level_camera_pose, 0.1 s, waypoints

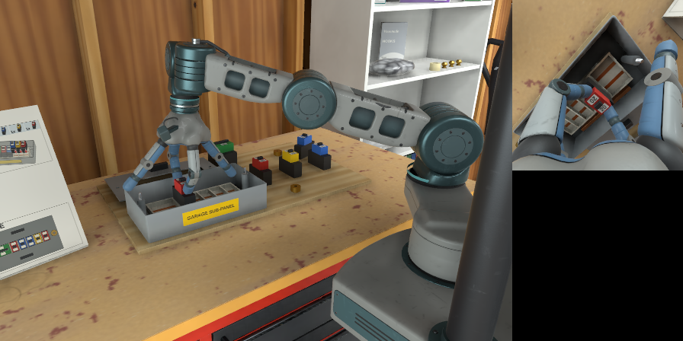R -164 388 858, -9 99 -5, -51 -1 86, 34, tips 0 -26 156, 117 0 144, 0 27 156, -117 0 144. Base. Camera 476, -1 39 92, 100 1 0
R459597464491599495449499586034t500500500i500500500m500500500r500500500 B500500500

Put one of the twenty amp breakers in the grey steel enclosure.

R459596464492600496449500586019t500513495i500500499m500478490r500500499
